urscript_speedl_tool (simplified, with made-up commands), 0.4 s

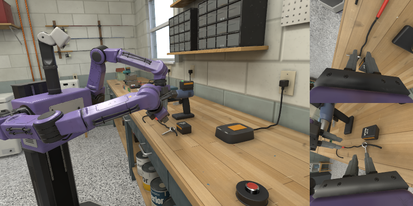R 23 275 801, 27 64 72, 55 51 -65, 22. L 25 277 961, 4 99 -13, 84 4 55, 26. Camera 383, -1 25 97, 100 6 0

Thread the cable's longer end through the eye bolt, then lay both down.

halt
